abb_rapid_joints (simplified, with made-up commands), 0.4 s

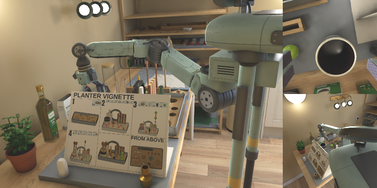R joints 24 112 -95 69 -63 100 40, 787 121 191, -14 -2 -99, -11 99 -1, 120. Torso joints 617. Base. Camera -44 840 625, 56 -74 -37, -81 -58 -7
MoveAbsJ [24.1,112.1,-94.6,69.5,-62.9,100.1,39.7], v10, fine, tool0;
g_MoveTo 120.0;
Set_torso [617.1];
Set_base [0.0,0.0,0.0];

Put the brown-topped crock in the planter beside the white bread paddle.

MoveAbsJ [21.5,109.3,-96.9,68.3,-64.8,97.3,41.6], v150, fine, tool0;
Set_base [-0.1,-0.2,0.0];
